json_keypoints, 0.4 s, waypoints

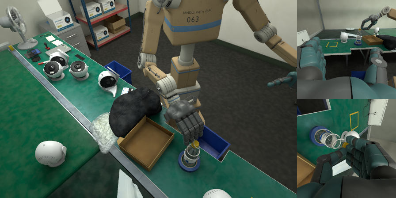R 692 -260 249, 72 25 -64, 60 22 77, 0, tips 0 -12 179, 43 9 183, 14 9 183, -14 9 183, -43 9 183. L 589 356 268, 50 -86 -7, -87 -50 1, 156, tips 0 97 180, 43 -93 183, 14 -93 183, -14 -93 183, -43 -93 183. Camera 1030 -519 966, -65 13 -75, 23 97 -4
{"right": {"points": [605.5, -290.0, 326.0, 686.4, -261.8, 241.4, 698.4, -257.3, 256.7], "thumb": [0.0, -12.1, 179.5], "index": [42.7, 9.1, 183.0], "middle": [14.2, 9.1, 183.0], "ring": [-14.2, 9.1, 183.0], "little": [-42.7, 9.1, 183.0]}, "left": {"points": [529.2, 459.7, 276.0, 512.5, 311.9, 268.4, 665.3, 400.0, 266.8], "thumb": [0.0, 96.6, 180.2], "index": [42.7, -93.4, 183.4], "middle": [14.2, -93.4, 183.4], "ring": [-14.2, -93.4, 183.4], "little": [-42.7, -93.4, 183.4]}}

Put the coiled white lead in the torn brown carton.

{"right": {"points": [605.7, -290.7, 332.2, 686.4, -262.3, 247.5, 698.6, -257.6, 263.1], "thumb": [0.0, -10.6, 178.5], "index": [42.7, 7.6, 183.5], "middle": [14.2, 7.7, 182.9], "ring": [-14.2, 7.6, 183.5], "little": [-42.7, 7.6, 183.5]}, "left": {"points": [529.1, 459.7, 276.1, 512.5, 311.9, 268.3, 665.3, 400.0, 267.0]}}
